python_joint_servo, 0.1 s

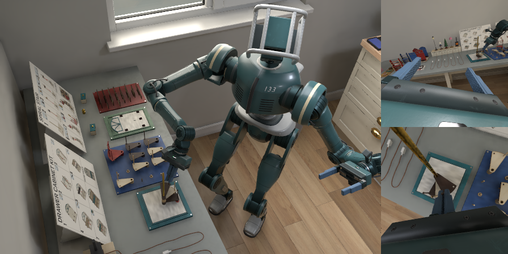R joints 72 35 -78 104 -132 82 66, 546 -122 108, 51 1 -86, 2 -100 0, 3. L joints -17 29 69 123 112 -79 115, 319 435 287, 86 -51 -7, -49 -77 -41, 110. Torso joints 371. Base. Camera 1294 454 1411, -58 -38 -73, -58 82 4
right.servo_j([1.251, 0.610, -1.359, 1.812, -2.309, 1.434, 1.158])
right.gripper.move(0.003)
left.servo_j([-0.296, 0.507, 1.210, 2.139, 1.952, -1.383, 2.003])
left.gripper.move(0.110)
torso.move(0.371)
base.move(0.000, 0.000, 0.000)

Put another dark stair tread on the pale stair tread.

right.servo_j([1.244, 0.611, -1.362, 1.812, -2.319, 1.426, 1.161])
right.gripper.move(0.005)
